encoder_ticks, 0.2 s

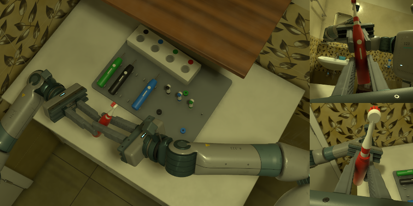R joints 90 47 -84 137 49 -41 -111, 548 5 1103, 47 78 -40, 75 -60 -28, 26. L joints 54 22 -49 73 -23 92 -60, 546 19 1065, -62 -74 28, -67 68 31, 26. Torso joints 663. Base. Camera 234 -137 2109, 34 0 -94, -1 -100 0
3068,2586,1097,3601,2601,1583,784,26,2664,2301,1486,2873,1788,3100,1368,26,663,0,0,2048

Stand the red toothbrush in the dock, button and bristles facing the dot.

3069,2586,1096,3602,2602,1583,783,0,2664,2301,1486,2873,1789,3100,1368,0,663,0,0,2048
